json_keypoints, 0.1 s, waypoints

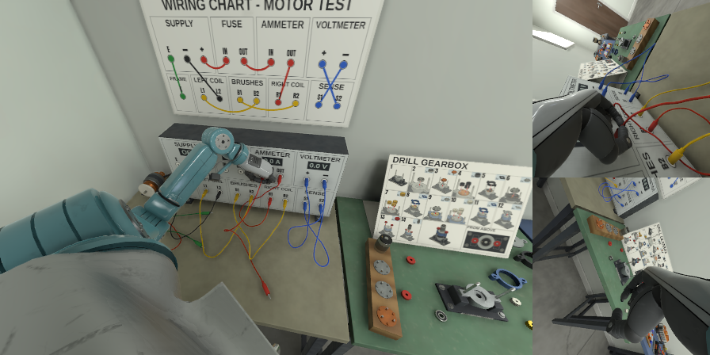R 376 -371 163, 30 -26 -92, 66 75 0, 11, tips 18 28 106, 17 66 108, 6 43 74. L 444 434 183, 33 23 -92, -58 82 0, 0, tips 18 -37 106, 19 -52 108, 7 -44 65. Base. Head 46 40. Camera 97 61 632, 53 55 -65, 72 -70 0
{"right": {"points": [339.9, -340.5, 273.0, 365.6, -382.9, 162.6, 386.0, -359.4, 162.7], "thumb": [17.9, 28.2, 106.4], "index": [17.4, 65.7, 107.8], "middle": [6.4, 43.0, 73.6]}, "left": {"points": [405.0, 406.9, 292.7, 438.5, 442.5, 182.6, 450.1, 426.2, 182.7], "thumb": [17.8, -37.4, 106.0], "index": [19.2, -52.2, 108.1], "middle": [6.6, -44.0, 64.8]}, "base": [0.0, 0.0, 0.000], "head": [0.798, 0.701]}

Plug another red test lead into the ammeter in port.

{"right": {"points": [339.3, -341.1, 272.9, 365.8, -382.8, 162.5, 385.5, -359.5, 162.6], "thumb": [18.4, 28.3, 106.7], "index": [17.4, 65.7, 107.1], "middle": [6.3, 43.3, 73.5]}, "left": {"points": [406.1, 408.6, 292.7, 440.0, 444.1, 182.7, 451.6, 427.5, 182.8], "thumb": [21.8, -63.7, 86.9], "index": [25.2, -28.2, 87.1], "middle": [6.6, -44.4, 62.8]}, "base": [0.4, 0.3, 0.000], "head": [0.788, 0.711]}
